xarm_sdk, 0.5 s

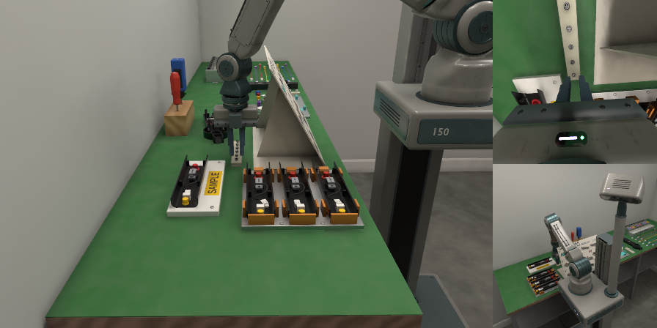R -6 -512 44, 0 0 -100, -2 100 0, 16. Base. Camera 995 -457 446, -91 -3 -40, -2 100 -1
arm.set_servo_cartesian([-6.1, -512.1, 44.2, 179.9, -0.2, -178.8])
arm.set_gripper_position(121)
base.move(0.0, 0.0, 0.0)

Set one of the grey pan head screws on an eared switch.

arm.set_servo_cartesian([-4.5, -513.2, 24.7, 180.3, -0.2, -178.8])
